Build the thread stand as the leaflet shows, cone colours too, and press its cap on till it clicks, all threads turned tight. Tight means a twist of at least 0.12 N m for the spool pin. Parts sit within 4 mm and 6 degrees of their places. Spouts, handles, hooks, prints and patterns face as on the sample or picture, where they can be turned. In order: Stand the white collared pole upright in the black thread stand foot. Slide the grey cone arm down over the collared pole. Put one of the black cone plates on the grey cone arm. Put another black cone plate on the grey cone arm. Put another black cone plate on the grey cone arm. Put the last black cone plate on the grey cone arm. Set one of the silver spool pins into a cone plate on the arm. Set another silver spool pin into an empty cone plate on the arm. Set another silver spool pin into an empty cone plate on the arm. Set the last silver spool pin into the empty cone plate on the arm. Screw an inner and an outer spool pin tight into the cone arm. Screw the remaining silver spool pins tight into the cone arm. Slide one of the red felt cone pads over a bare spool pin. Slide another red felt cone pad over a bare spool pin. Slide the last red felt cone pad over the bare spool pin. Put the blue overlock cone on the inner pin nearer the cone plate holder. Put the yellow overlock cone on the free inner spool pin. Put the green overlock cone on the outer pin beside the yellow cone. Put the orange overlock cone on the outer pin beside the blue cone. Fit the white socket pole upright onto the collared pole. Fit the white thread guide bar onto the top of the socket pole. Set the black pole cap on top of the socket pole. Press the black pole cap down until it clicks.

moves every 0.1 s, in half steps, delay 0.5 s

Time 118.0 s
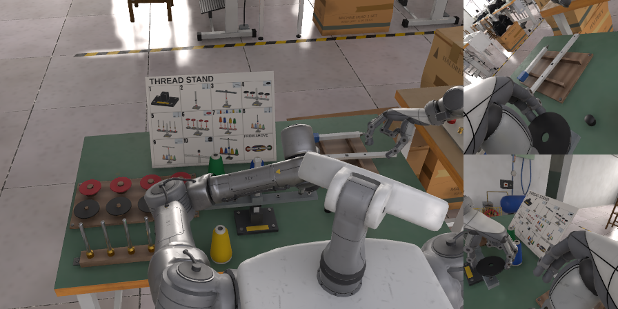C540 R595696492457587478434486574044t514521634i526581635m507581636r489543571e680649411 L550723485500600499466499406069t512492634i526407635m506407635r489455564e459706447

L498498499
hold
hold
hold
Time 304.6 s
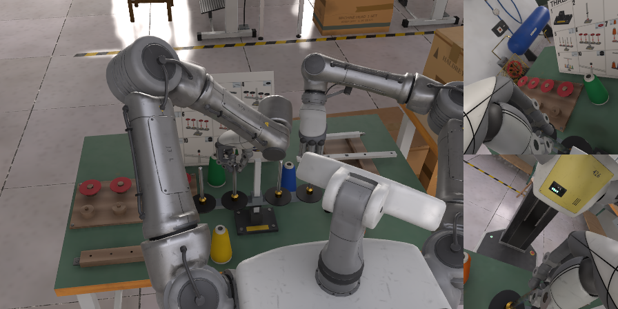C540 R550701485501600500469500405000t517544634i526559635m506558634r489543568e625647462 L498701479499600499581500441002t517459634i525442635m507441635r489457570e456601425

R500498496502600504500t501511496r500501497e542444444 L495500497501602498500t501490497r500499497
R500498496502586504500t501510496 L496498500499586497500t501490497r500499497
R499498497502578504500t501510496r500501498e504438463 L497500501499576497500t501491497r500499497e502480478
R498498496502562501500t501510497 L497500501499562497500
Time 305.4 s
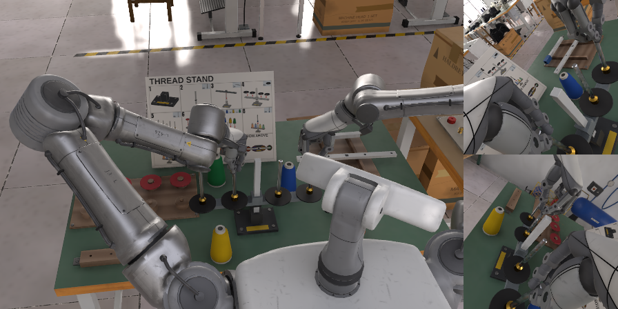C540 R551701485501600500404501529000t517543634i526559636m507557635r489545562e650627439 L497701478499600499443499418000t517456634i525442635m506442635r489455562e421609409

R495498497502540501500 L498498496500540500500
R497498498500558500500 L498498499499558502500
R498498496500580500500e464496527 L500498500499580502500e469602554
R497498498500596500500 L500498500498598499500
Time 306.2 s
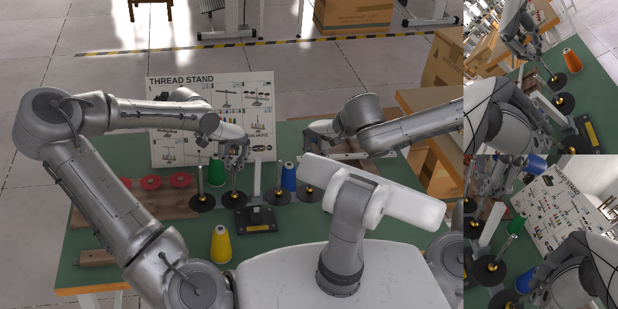C540 R551701484500600500450500587000t517544634i526559636m507557635r489547560e646623440 L497701479499600500402499479000t517456634i525443635m506442635r489454561e415624416

R497498498499620497500 L503498499499620502500e595528571
R498496496499600497500 L503498499499602502500e587510554
R499496494499554497500 L503498499498556503500
R500498493499518497500 L501498498500518504500
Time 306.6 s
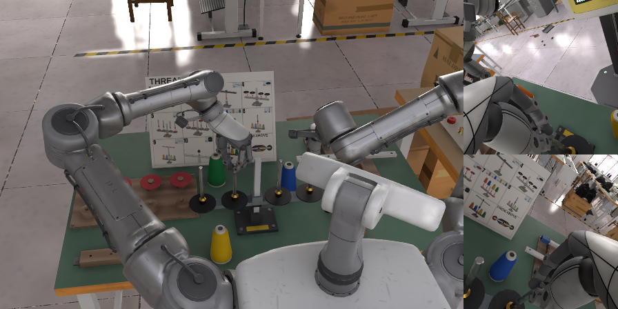C540 R550701485499600500530500595000t517544634i526559636m507558635r489547560e625616447 L497701479500600501419500558000t517456634i525442635m506442635r489454561e422640432

Rt501509497
Rt500507498i499494498m500497499
Rt500507498 Lt500495498i499502499m501503499r500499499
R501498498t500507498r500499500 Lt500495498m500503499r500499500
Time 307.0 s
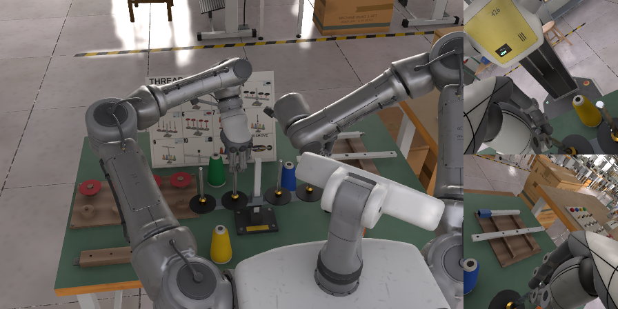C540 R550701485500600501584500555000t517544634i526559636m507558635r489547560e606612451 L498701480502600499474501597000t518456634i526442635m506442635r489454561e437643442

R503498499497504501500t500504498i499497499m500499499r500499502 L500496496502504501500t500498499i500500499m501501499r500500502
R503498499497510501500t499497499i499502499m500504500r500499505 L500496496502510501500t499504500i500496500m500496500r500501506
R503498499500502500500t499492500i500507500m500509501r500496508 L502496497502502501500t498509500i500492500m501492500r500504508
R503498499500486500500t499491500i500508500m500509501r500497508 L502498497500486500500t498509501i500493501r500503507
R502498497500452500500i500506500m500506500r500499506 L500498496500452500500i500495501m500495501r500501505e473492483
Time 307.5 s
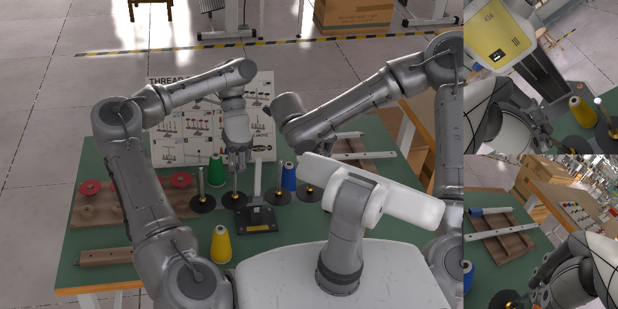C540 R550701484500600501584499554000t517544634i526559636m507558635r489547560e605612451 L498701480500600500475500597000t517456634i525442635m506441635r489454560e438643443

R502498497500416500500e572510490 L498498496500414500500m500498500
R502498497500394500500t500499500 L498498496500394500500
R503498495501390503500e616532480 L498498496501390498500r500500501e426474438
R505500496501390503500 L498498496501390498500
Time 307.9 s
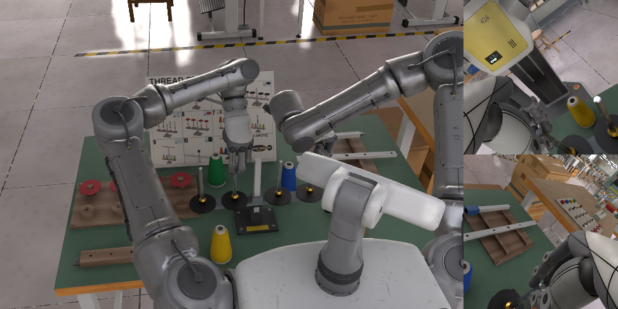C540 R550701485500600500585500553009t517538634i526563635m507564635r489544567e606612451 L498701479500600501476499597010t517462634i526436635m507436635r489456567e437643442

R505498496501390503500 L499496494503390499500e442452427
R504498498499392502500 L500498496503392499500e461436426
R506498499499394502500 L500498496504394498500e486416431
R504498500500418504500 L500496496502418497500
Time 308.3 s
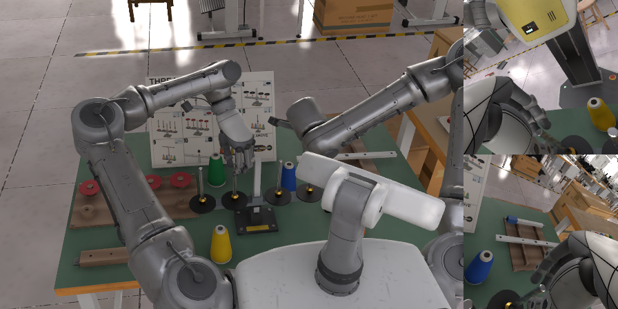C540 R550701485501600499537500593018t516534634i526568635m507568635r489544571e625616447 L498701479499600500424499564017t516466635i526432636m507433635r489456571e423638432

R502496501501448506500 L501496494502450497500
R500500500501468503500e508498491 L499500497503468499500
R500500500500474500500 L499500497503474499500e529456487
R501498498500476500500e494484494 L500498496500474500500
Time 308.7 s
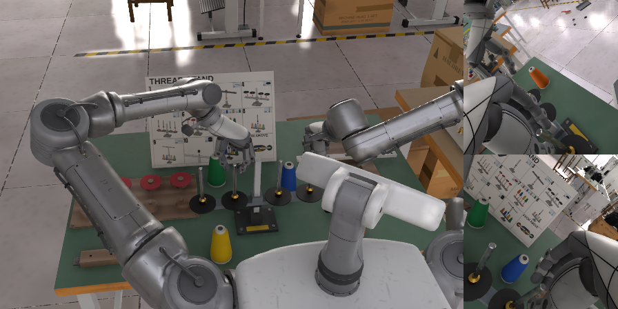C540 R551701484502600499459502591018t516533634i526568635m507568635r489544571e646623440 L497701479498600500401498489018t516466635i526432636m507433635r489457571e415623417

R499496497499476502500 L502496497500474500500
R501498498499474502500 L501498498502476501500
R501498498500474500500 L499498502504474500500e563442489
R500498500500470500500 L500500496500470500500
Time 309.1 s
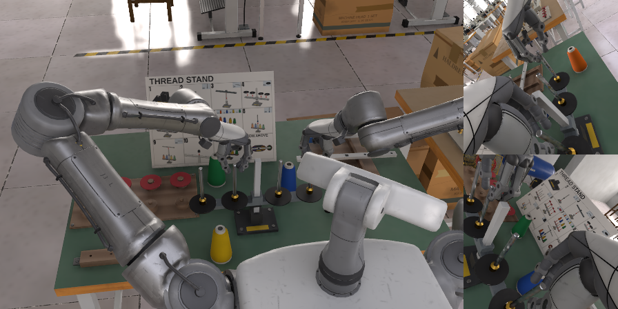C540 R551701485501600500428501570018t516533634i526568635m507568635r489544571e649623437 L497701479499600500412499453018t516466635i526432636m507433635r489457571e419612411

R500498500500454500500e498518515 L503502488497454501500e444552508
R497500501501438498500e509556531 L498500496500436500500e418586518
R496500500500426500500e509590546 L495496504504424498500
R500500500498410499500e495604558 L502496501504412498500
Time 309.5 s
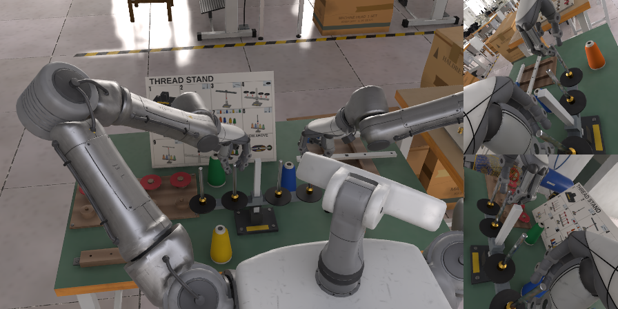C540 R551701485500600499416500555018t516533634i526568635m507568635r489544571e649621436 L497701479499600500422500438018t516466635i526432636m507433635r489457571e430600408

R506498499497396501500 L508496498503398499500
R504498498497390501500 L508498498502392501500e593466551
R498498499499388502500 L504498498500390500500
R496498500498390499500e407538563 L501498498499390502500e628458544
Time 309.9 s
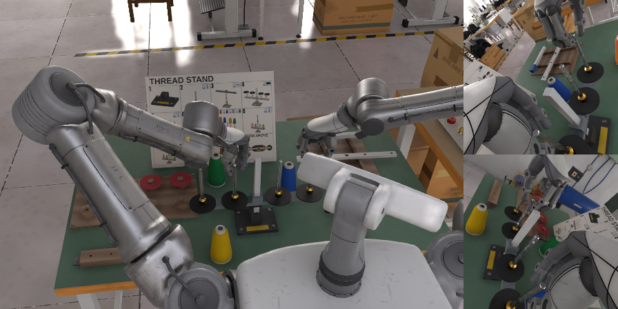C540 R551701485501600500402501520018t516533634i526568635m507568635r489544571e650631441 L497701478499600499451499413018t516466635i526432636m507433635r489457571e420611410

R496498500499390497500 L501498498499390502500
R498498499499390497500e393510547 L502498497501390503500
R498500499499400497500 L502498497501400503500
R498498499500440496500 L503498495498440503500
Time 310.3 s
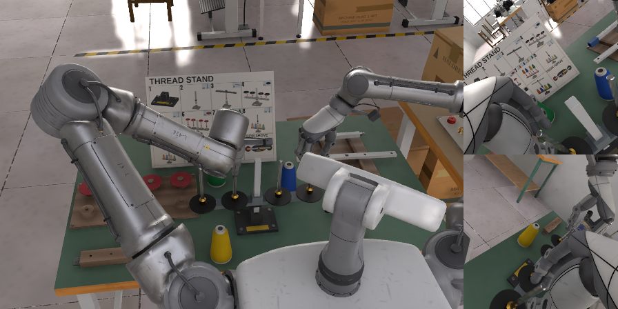C540 R551701485500600500415500447018t516533634i526568635m507568635r489544571e640646454 L498701478500600500524500403018t516466635i526432636m507433635r489457571e436606419

R498498499502478497500 L503498495497480501500
R499498497502496497500
Re492498502
hold
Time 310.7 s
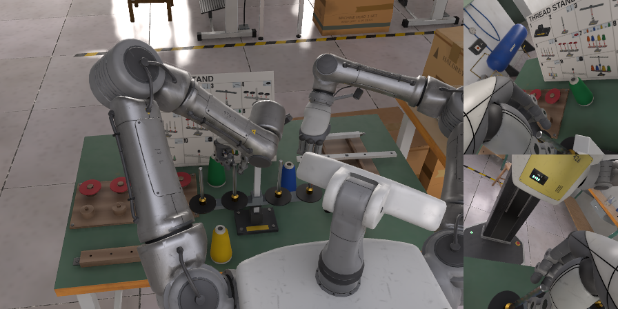C540 R551701486498600499480499402018t516534634i526568635m507568635r489544571e621650463 L498701479500600501587500451018t516466635i526432636m507433635r489457571e459601426

hold
hold
Lt500499500i500502500
R499498497500504500500t501503500i500497500m500497500 L498500499500502500500t501495500i500505500m500503501
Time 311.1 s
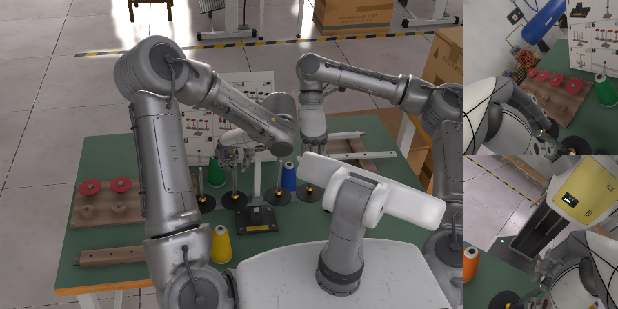C540 R550701485500600499498499400018t516534634i526568635m507568635r489544571e618650464 L499700478500600500594500466018t516466635i526432636m507433635r489457571e462601427

R500498496502506501500t501504500i500496500m500496500 L497500501500506500500t501494500i500506500m500504501
R500498496502506501500t501504500i500495500m500495500 L497500501500506500500t501495500i500507500m500505500
R499498497500506500500t501504500i500495500m500495500 L498498499500506500500t501495500i500507500m500506500
R499500497500508500500t501503500i500495500m500495500 L499498497500508500500t501495500i500507500m500506500
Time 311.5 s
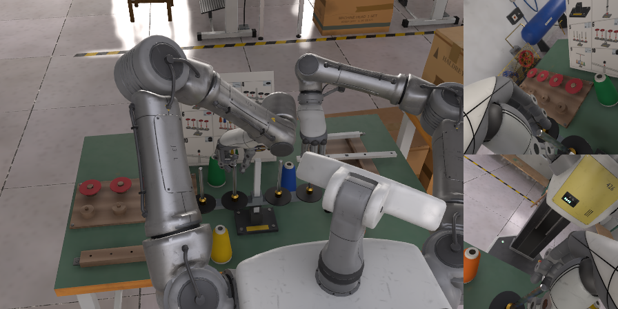C540 R550701486500600500498500400018t516534634i526568635m507568635r489544571e618649464 L499701478500600500594500466017t516466635i526433636m507433635r489457571e462601427

R499500497500508500500t501503500i500495500m500495500 L499498497500508500500t500500499m500506499
R499498497500506500500t501503500i500495500m500501500 L499500497500506500500t500496498i499503498m500502498
R498498499500506500500t500501500i500499500m500499500 L499500497500506500500t501491497i499503498m499503497r500500498e500500500
R499498497500508500500t500504498i499499499m500497498r500500499 L499498497500508500500t501486496i499503498m499504497r500500497
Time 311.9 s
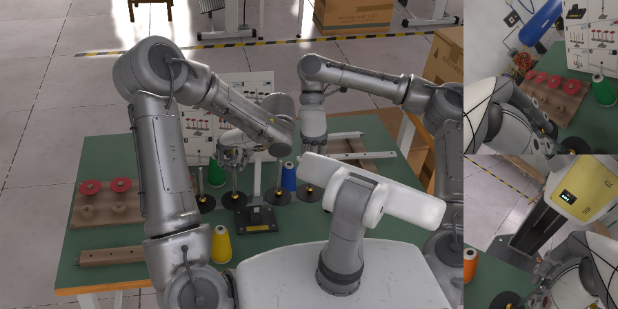C540 R551701485500600500493500400008t517538634i526562635m507562635r489544571e620649464 L498701479500600500593500462005t517460635i526441636m507438636r489457571e461601427

R500498496500516500500t500505498i499499499m500495498r500500497 L499498497500516500500t501489497r500500497
R502498497500554500500t500506498i499498499e541490483 L497498498500554500500t500493497i499502499m500504498r500500497
R501498498502596501500t500506498m499495498r500500497 L497498498500596500500t500493497i499503499r500500497
R502498497503616499500t500507498i499498499r500500497e593476452 L497498493501616498500t500491497m500505498r500500497e377526467
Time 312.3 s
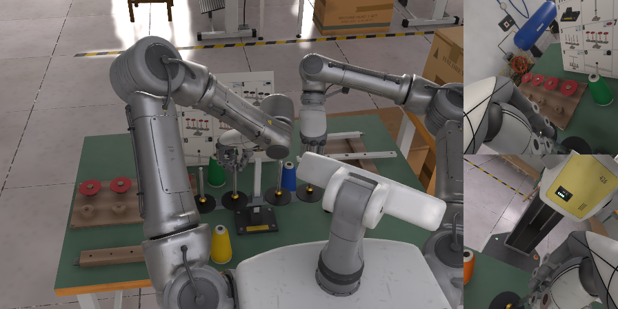C540 R550701485500600500488500401003t517540634i526557636m507561636r489544571e621649463 L498701479500600500591500457001t517459634i525445635m507440635r489457571e460601427

R503498495500620500500t500508497i499497499m500494497r500500497 L497498493499618497500t500490497i499504499r500499497
R502496497501620503500t500508497m500494497r500500497e585456435 L494498494499618497500t500490497r500499497e372548456
R501496498501616503500t500508498r500501497 L494498499501616498500t500491497r500499497e390546453
R500496496502604501500t500507498r500501497 L495500497501604498500t500491497r500499497
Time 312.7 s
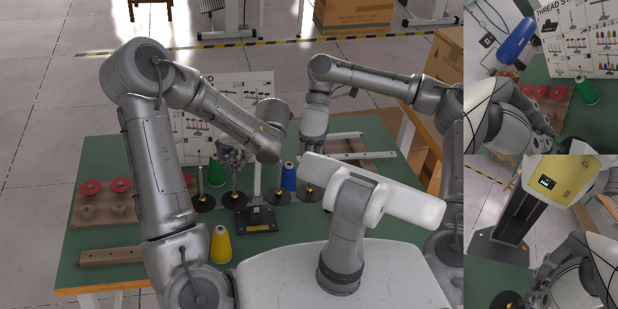C540 R551701485500600500451500413001t517541634i525557635m507560635r489544568e630647460 L499701479499600500567500426000t517457634i525445635m506440635r489457567e450602423

R500498496503588502500t499507498m500493497r500501497 L494500499499588497500t499491497m500506497
R502498497502578504500t499507498r500501498e508442460 L496500500499580497500t499492497r500499498e502478478
R500498496501562503500t499507498 L497500501501564498500t501491497i499504498m500505498r500498499
R501498494502548501500t499507498m499492497r500501499 L497498501500548500500e550452495
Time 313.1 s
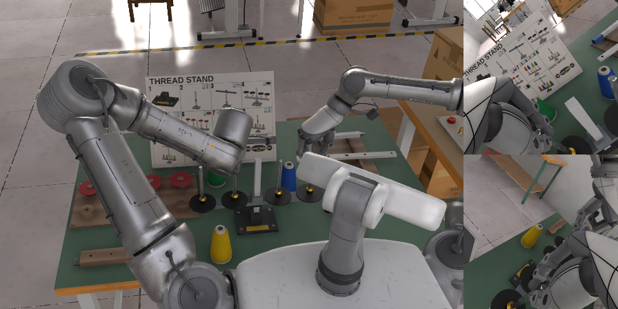C540 R551701485501600500402501482000t517542633i525557635m507560635r489544564e647637447 L498701478499600499487499401000t517456634i526445635m506440635r489455563e425610414

R502498497502542501500t499507497e497488493 L498498503500540500500e527482505
R502498497502542501500t499507497 L501498503501540498500
R497496498502542501500t499508497i499495498 L499498497500542500500
R497496498500546500500t500509497m500494497 L498500496499548502500
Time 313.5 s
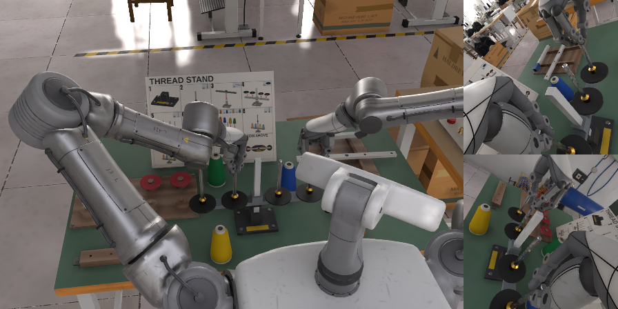C540 R551701485501600499408501539000t517542634i525557635m507560635r489546561e650626438 L497701478499600500434499425000t518456633i525446635m506440635r489454560e423607409

R498498496500564500500e477496519 L499500497499564502500
R498498496501584498500 L501498498498582499500
R497498498501598498500 L500498500498598499500
R497496498500608500500e404466542 L500498500498610499500
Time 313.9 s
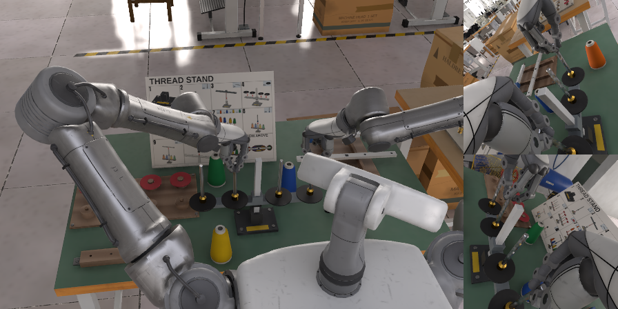C540 R551701484500600500425500566000t517543633i525557635m506558635r489546560e650625437 L497701479500600500414500448000t518455633i525447634m506440635r489453560e420611411

R497496498500616500500 L503498499497618501500
R497496498501618498500e367458536 L503498499497620501500e581550585
R498496496499618497500 L504498500499620502500
R498496496499618497500e377476520 L504498500499618502500e596522566
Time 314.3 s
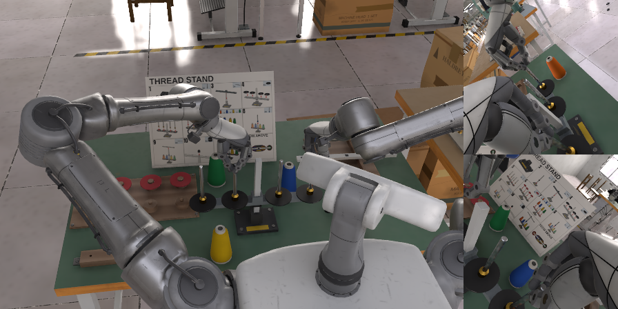C540 R551701484500600500474500596000t517543633i525557635m506559635r489546560e642623443 L497701479499600501400499503000t518455633i525447634m506440635r489453560e414631421

R498496496499588497500 L503498499498588503500e578506546
R499496494499542497500 L503496499500540504500
hold
Rt500507498i499496499 L501498498501502503500
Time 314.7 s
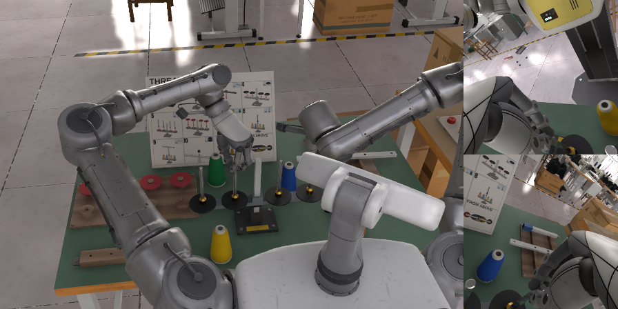C540 R550701485499600500557501583000t517543633i525557635m506559635r489546560e617615450 L497701479501600501439500579000t518455633i525447634m506440635r489453560e428642437

Rt500505499i499497499m500495498
R501498498t500505499
hold
R501498498
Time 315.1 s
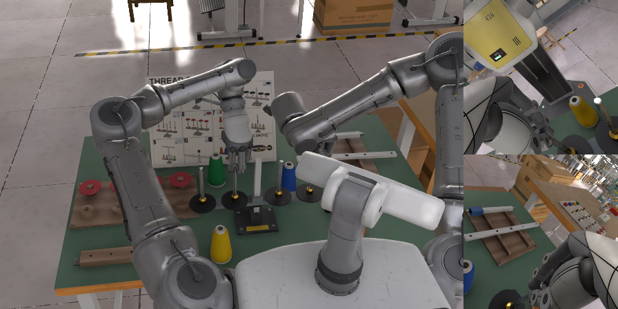C540 R550701484500600500585500553000t517543633i525557635m506559635r489546560e606613451 L498701480500600500474500597000t518455633i525447634m506440635r489453560e437643443

R503498499 Lt500494498i499502499
Lt500495498m500504498
Lt500495498r500501500
Lt500495498
Lt500495498
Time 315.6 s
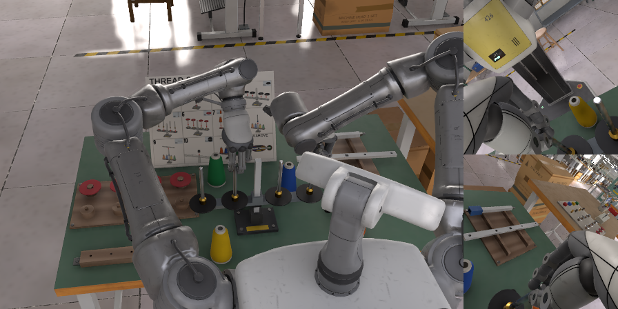C540 R550701484500600500584500554000t517543634i525557635m507559636r489546560e606613451 L498701480500600500475500597000t518455633i525447634m506440635r489453560e438643443

Rt500504498i500498499m500497498 L500496496t500495499i499501500r500500501
R502498497500506500500t500501500i500499500m500499500 L501496494502506501500t500499499i500497500m500501499r500501503
R502498497500508500500t500499500i500501500m500501500 L503496495502508501500t499506501i500491501m501496500r500503507
R502498497500498500500 L502496497500498500500t498510501i501487501m501494500r500502508
R501498498502478501500t500499500i500501500m500501500 L501496498500478500500t498510501i500488501m501495500r500502507e491498495
R501498498502440501500i500501500m500501500 L499498497501440498500t499506500i500492500m500497500r500500505
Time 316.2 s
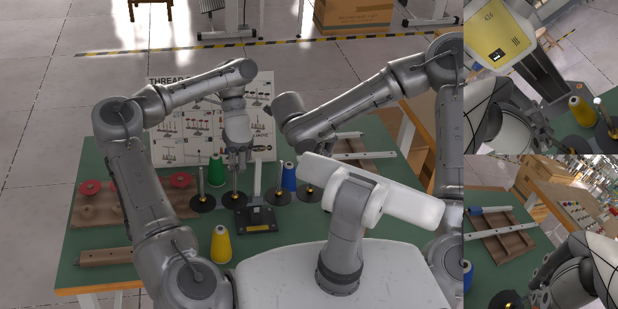C540 R550701485500600500584500554000t517542634i525557635m507559636r489546560e606613451 L498701480500600500475500597000t518456633i525446635m506440635r489454560e438643443

R502498497500406500500t500497500i500504500m500504500 L499498494501406498500t500502500i500498500m500499500r500500502e436482458
R503498495500392500500t499493500i500508500m500508500r500499504 L499498494500392500500i500501500
R503498495500390500500m500506500r500499506e615534477 L498498496501390498500e427470436
R505500496499390502500t499497500r500499506 L500498496501390498500
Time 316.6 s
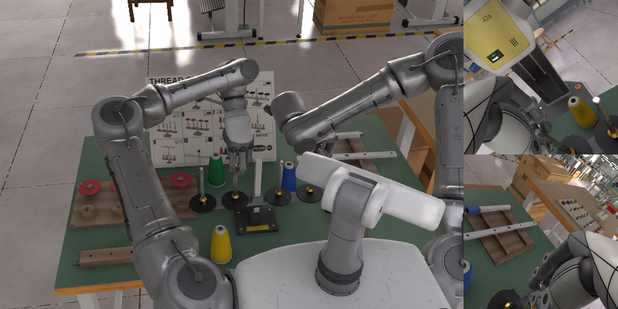C540 R550701485500600500582500557003t517540634i526559635m507560636r489546560e607613451 L498701479499600500471500596014t516464634i526434635m507434635r489457569e437642442

R504498498501390503500r500499506e614544464 L499498494501390498500e447448425
R504498498501392503500r500499505 L500498496503392499500
R504498498501398503500 L500498496504398498500e496414434
R504498500501424503500r500499502 L500496496502424497500
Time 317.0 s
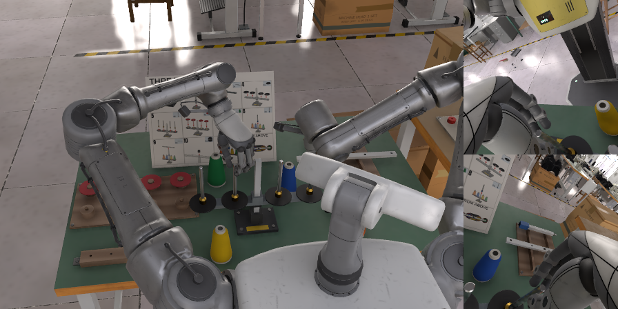C540 R550701484501600500522500597016t516534634i526565635m507567636r489545564e628618448 L498701479499600500414499551017t516466634i526433635m507433635r489457571e422637431

R503498502501454503500 L500496496502454497500
R500500500499468502500e504490490 L499500497503468499500
R498500499499470502500 L499500497502470501500
R499496497499470502500e494482494 L500498496502470501500
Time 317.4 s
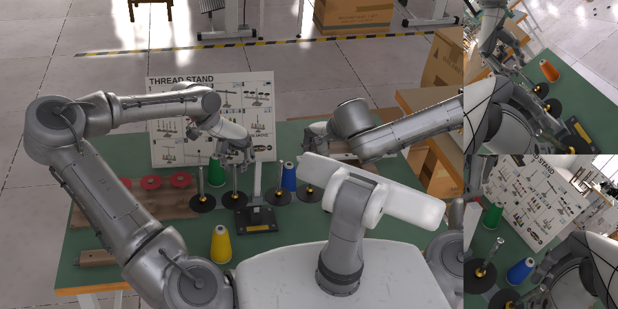C540 R551701484501600500446501584017t516534634i526567635m507568636r489544570e647625440 L498701479498600500403498474017t516466634i526433635m507433635r489457571e416622416

R502496497500470500500 L501496498502468501500e561434488
R503498499500468500500 L499496497502466501500e536462492
R502500501500454500500e495506509 L503502492500456500500e467532503
R498500503500440500500e504542524 L501504494501440498500e427580516
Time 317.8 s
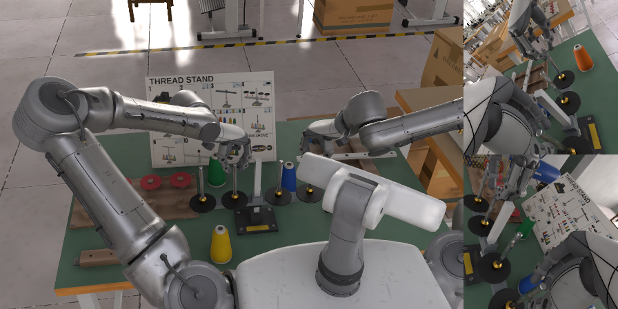C540 R551702484500600500424500565017t516534634i526567635m507568636r489543571e650624437 L497701479500600500415500447017t516466634i526433635m507433635r489457571e422610410

R494498501501430498500e508578540 L496498502502428497500
R498498499499416497500e502600553 L499494502501416498500
R504498498498400499500 L507496497502402501500
R504498498497390501500 L508498498502392501500
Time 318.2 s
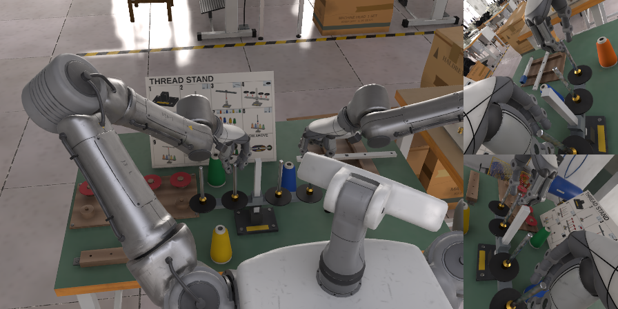C540 R552701484500600500409500542017t516534634i526567635m507568636r489543571e649622437 L498701478498600499432498427017t516466634i526433635m507433635r489457571e426604408

R498498499497388501500 L506498499502390501500
R498500499498390499500e412540563 L501498498502390501500e622462547
R498500499499390497500 L501498498499392502500
R497498498499388497500e397516549 L502496497499390502500e625478537
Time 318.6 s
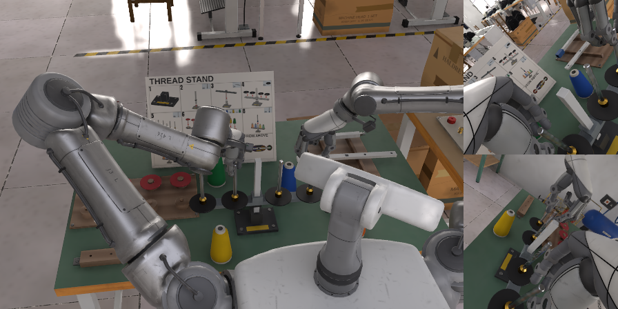C540 R551701485501600501402501481017t516534634i526567635m507568636r489543571e648639446 L498701478500600500488500401017t516466634i526433635m507433635r489457571e424610414

R497500498499394497500e401504538 L502498497499394502500
R498498499500426496500 L504498498499426502500
L503500495499470502500
R499498497502494497500
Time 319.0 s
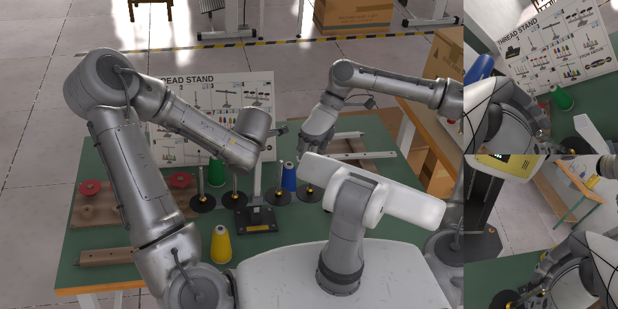C540 R551701485499600501447500415017t516534634i526567635m507568636r489543571e632649459 L498701479501600501564500424017t516466634i526433635m507433635r489457571e447603423

hold
Rt500501500i500499500m500498499 Lt500499500i500501500m500501500
R498498499501502498500t501504500i500496500m500494499 Lt501496500i500504500m500505500
R498498499499506497500t501505500i500495500 L497500501497504501500t501495500i500505500
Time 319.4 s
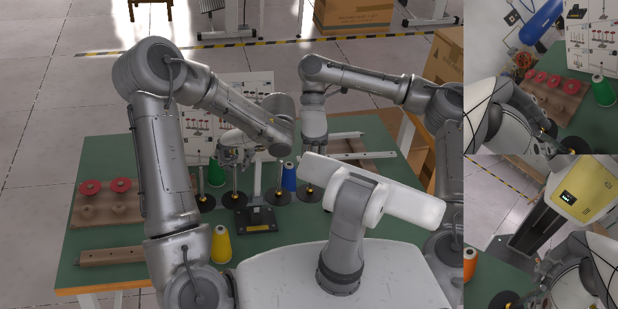C540 R551701485499600500497500400017t516534634i526567635m507568636r489543571e619649464 L499701479500600501594500467017t516466634i526433635m507433635r489457571e461602427

R499498497501508498500i500495500m500495500 L497498501497508501500t501495500i500505500m500505500
R499498497500506500500t501504500i500495500m500496500 L498498499500508500500t501496500i500505500m500505500
R499498497500506500500t501504500i500495500m500496500 L499498497501506498500t501496500i500505500m500505500
R499498497500506500500t501504500i500495500m500495500 L499498497500506500500t501496500i500505500m500506500
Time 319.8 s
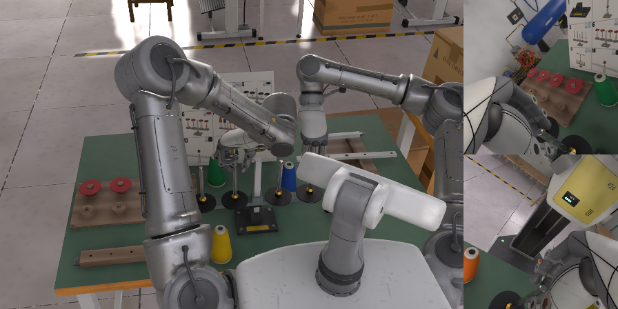C540 R551701485500600500497500400014t516535634i526566635m507565635r489543571e619649464 L499701478500600501594500467015t516465634i526434635m507434635r489457571e462602427

R499500497500508500500t500501499i500499499m500499499 L499500497500508500500t500498499i500501499m500502499
R501500498500508500500t500506498i499498499m500498499r500500498 L499500497500508500500t500494498i499502499m499503498r500500499
R501498498500508500500t501510496i498496498m500497498r500500497 L499500497500508500500t501490496i499504498m499504497r500500497
R499498497500510500500t501511496m500496498r500500497 L499498497500510500500t501491497r500500497
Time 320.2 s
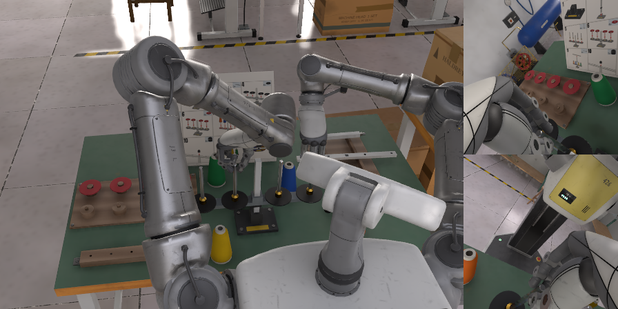C540 R550701485501600500492500400003t517540634i526559636m507560635r489543571e620649464 L499701479500600500592500462003t517460634i526441636m507440636r489457571e461602427

R499498497502542501500t501510497i499494498m500495498r500500497e531494488 L497498498500542500500t500493498i499503499m500503499r500500497
R502498497502584501500t500509497r500500497 L497498498501584498500t500494498m500503499r500500497
R502498497500606500500t501510497r500500497e586480459 L497498493501606498500t500493498r500500497e390520469
R502498497500610500500t501510497r500500497 L497498493501610498500t501492497i499504498m500503498r500500497
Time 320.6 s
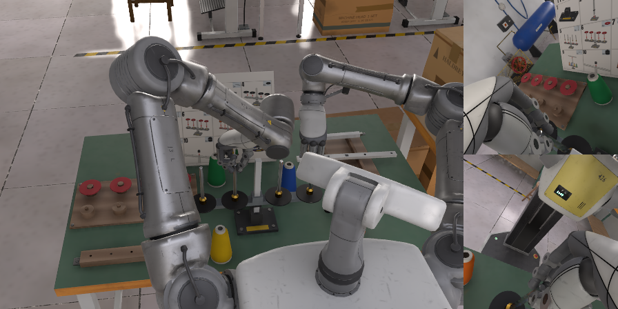C540 R551701485501600500486500401001t517542634i526558635m507559635r489543570e621649463 L499701479500600499590500456001t517459634i526442635m506442635r489457570e459602427

R502498497502612501500e583464441 L496498495499612497500t501491497i499505498m500504498r500499497e377544459
R502498497502612501500t501510497r500501497 L495498497499612497500t501491497r500499497
R500498496503606502500e554446439 L495498497501606498500t501491497m500504498r500499497e410540456
R499498497503602502500 L495500497501602498500t501491497r500499498
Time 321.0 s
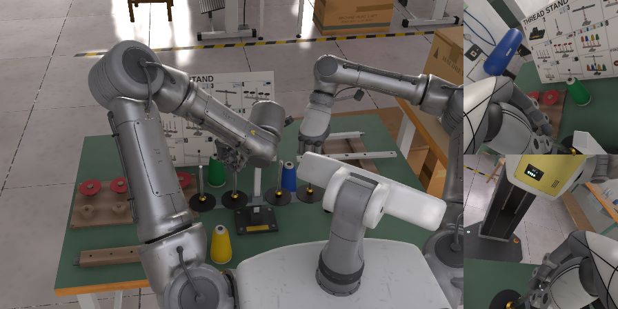C540 R551701485501600500439501421000t517543634i526558635m507558635r489543566e633646458 L499701479499600500557500418000t517458634i526442635m506442635r489457566e445603423

R500498496503586502500t501510497m499495498r500501498e514434455 L496498500499588497500
R499498494502566504500 L497498501499566497500t500492497r500498499e512474484
R499498494501552503500 L499498502499552497500
R500500496502548501500t501510497m500496498r500502499 L499496502500548500500e531472500
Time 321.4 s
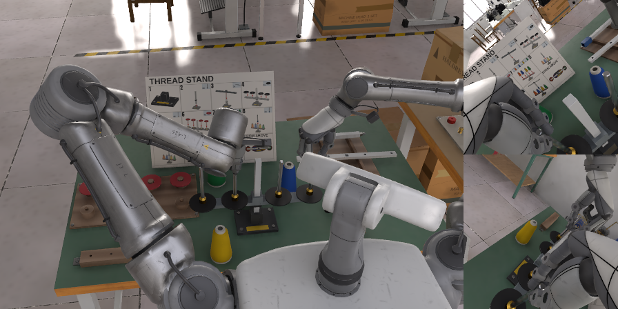C540 R551702485502600500401502490000t517543634i526558635m507558635r489544562e648636445 L498701478499600499479499402000t517457634i526442635m507442635r489455562e422611413

R500500496502546501500t501509497e506516506 L501496503502546501500e492520514
R498498496502554501500t501510497i498493498e507534516 L500500500500552500500
R497498498502564501500 L498500499498562499500
R497498498502568501500 L498498496498570499500
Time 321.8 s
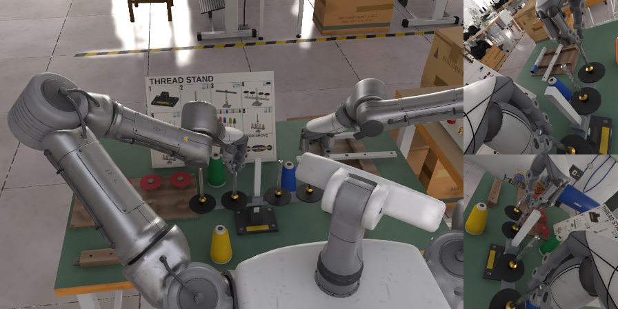C540 R551701484501600500409501542000t517543634i526558635m506557635r489545561e650626438 L497701478499600499432499427000t517457633i526442635m507442635r489453560e423607409

R497500498500580500500 L499498497500582500500e484594553
R495500497500596500500 L500498500500598500500e512584568
R495498497501606498500 L500498500498608499500t501491497
R497498498501610498500t501510496i498493497m500496498e384462546 L500498500496612500500e562560583
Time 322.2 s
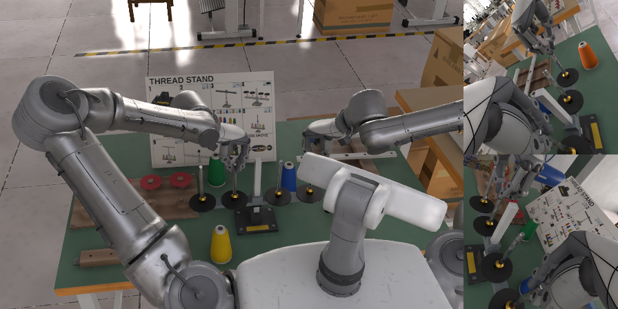C540 R551701484500600500433500575000t517544634i526558636m506556634r489547560e651630439 L497701479499600500409499458000t517457633i526442635m507443634r489453560e417617413

R497498498499612497500 L500498500497612501500
R498498496499612497500e373456527 L503498499499612502500e584536573
R498496496500582496500t501509497 L501498498499584502500
R500496496500538496500 L501496498498538503500
